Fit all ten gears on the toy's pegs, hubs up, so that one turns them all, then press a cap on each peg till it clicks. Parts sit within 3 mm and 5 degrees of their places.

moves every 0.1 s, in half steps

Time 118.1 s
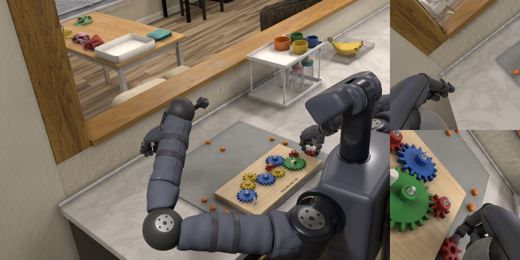C531 R579770635508598515423497564014t515527625i515568626m506544566r490541559l478541553e670697599 L453698541500600500572500430096t515512623i521394624m504394625r487393622l472396602e457686452

R500478500e509506491
R500464500e507506489
R491456505
R471452512
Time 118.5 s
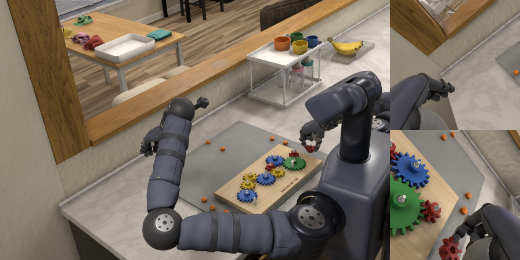C531 R579763636508598516423496564014t515527625i515568626m506544566r490542559l478541553e671697598 L453698541500600500572500430096t515512623i521394624m504394625r487393622l472396602e457686452

R452460521497504506500
R441476526490510515500
R439490528485514522500
R443496528483516526500
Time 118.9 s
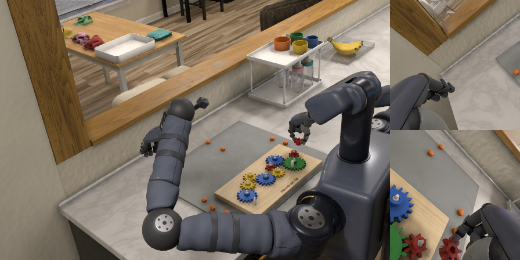C531 R567758641499600509427494568014t515527625i515568626m506544566r490542559l478541553e664700606 L453698541500600500572500430096t515512623i521394624m504394625r487393622l472396602e457686452

R447500525483518526500
R449500523481518527500
R447500523482518529500
R447500523484518528500
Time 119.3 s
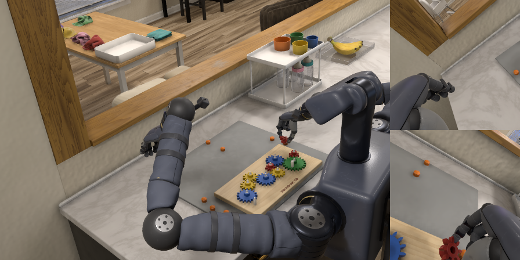C531 R555757646480598497439490578014t515527625i515568626m506544566r490542559l478541553e658701612 L453698541500600500572500430096t515512623i521394624m504394625r487393622l472396602e457686452

R447502523483516526500
R447502523483516526500
R447502523482518529500
R447504523482518529500
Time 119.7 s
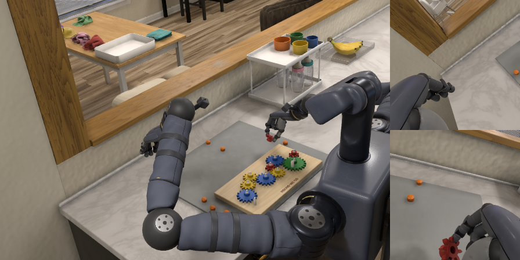C531 R542758650460591488451490587014t515527625i515568626m506544566r490542559l478541553e651703617 L453698541500600500572500430096t515512623i521394624m504394625r487393622l472396602e457686452

R449508523483518526500
R449512523483518526500
R448520521483516526500
R446528521483516526500
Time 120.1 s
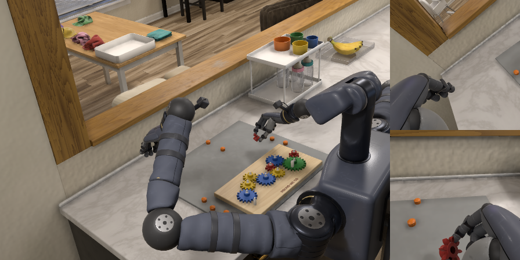C531 R530760655441579483464493593014t515527625i515568626m506544566r490542559l478541553e644706621 L453698541500600500572500430096t515512623i521394624m504394625r487393622l472396602e457686452

R450534521489512520500
R456534518493508511500t500506498i501493498m500500499r500501499
R467528512t500507498i501492498e462510515
R479520509m500500498r500501498l500501499e475506509
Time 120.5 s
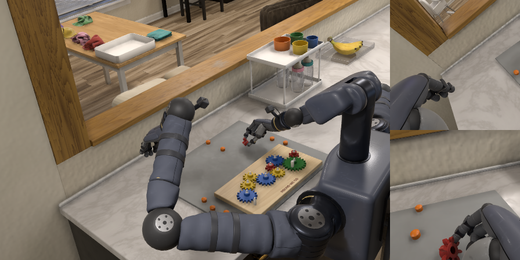C531 R520767659433572482471496596014t515527624i516567625m506544565r490542558l478541553e635710625 L453698541500600500572500430096t515512623i521394624m504394625r487393622l472396602e457686452

R491510505
R498506500t500508498l500501499
hold
hold
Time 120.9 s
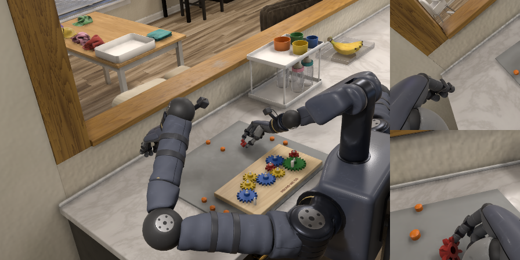C531 R519768659433572483471496596013t514528624i516567625m506544564r490543557l478542552e633711626 L453698541500600500572500430096t515512623i521394624m504394625r487393622l472396602e457686452

hold
R500504500498504500500
R500508500496506501500
R500510498498504500500
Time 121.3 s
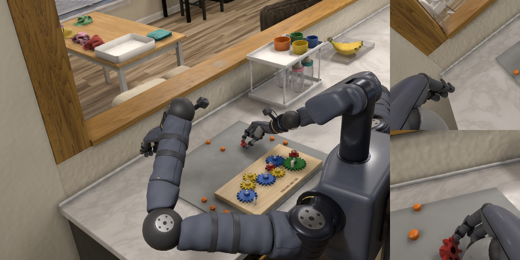C531 R519769659432571483473497596013t514528624i516567625m506544564r490543557l478542552e633711626 L453698541500600500572500430096t515512623i521394624m504394625r487393622l472396602e457686452

R500508500
hold
hold
hold
Rt501504499i500496499
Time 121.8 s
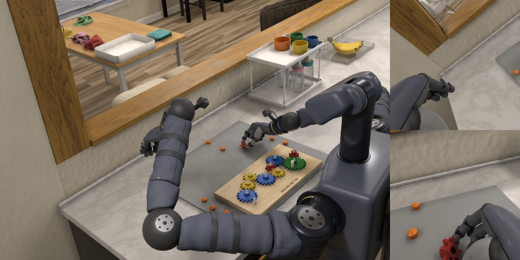C531 R519770660432571484474497596013t514528624i516567625m506544564r490543557l478542552e632712626 L453698541500600500572500430096t515512623i521394624m504394625r487393622l472396602e457686452

Rt500501500i500499500
Rt500499500i500502500
Rt500497500i500503500
Rt500496500i500503500
